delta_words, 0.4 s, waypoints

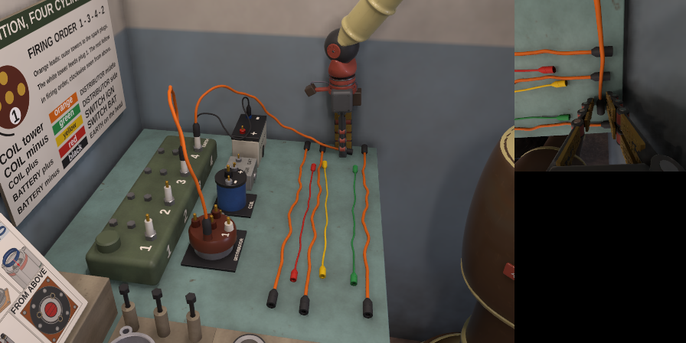R 228 649 1094, 10 99 -1, 19 -1 98, 27. Base. Camera 1471, 0 55 83, 100 0 0

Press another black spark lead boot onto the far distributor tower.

R tipaway 0 close 17 B500500500
